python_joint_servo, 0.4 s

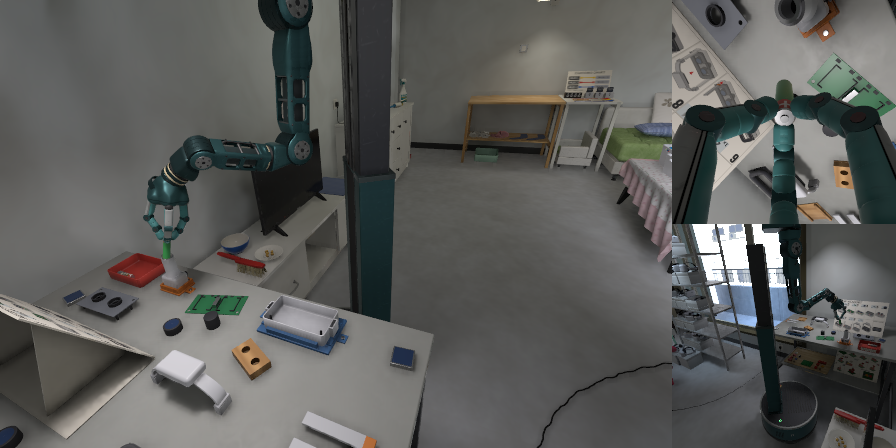R joints -29 -2 108 -31 -60 -131, 460 148 209, 28 12 -95, -94 24 -25, 12, tips 0 -14 152, 13 8 152, -12 7 151. Torso joints 838. Base. Camera 130 938 601, -13 -87 -47, -98 18 -6
arm.servo_j([-0.501, -0.033, 1.893, -0.537, -1.050, -2.281])
arm.gripper.move(0.012)
arm.move_thumb(0.000, -0.014, 0.152)
arm.move_index(0.013, 0.008, 0.152)
arm.move_middle(-0.012, 0.007, 0.151)
torso.move(0.838)
base.move(0.000, 0.000, 0.000)

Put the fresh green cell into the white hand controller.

arm.servo_j([-0.320, 0.223, 1.626, -0.453, -1.296, -2.424])
arm.gripper.move(0.001)
arm.move_thumb(0.000, 0.001, 0.144)
arm.move_index(-0.007, -0.004, 0.140)
arm.move_middle(0.006, -0.003, 0.140)
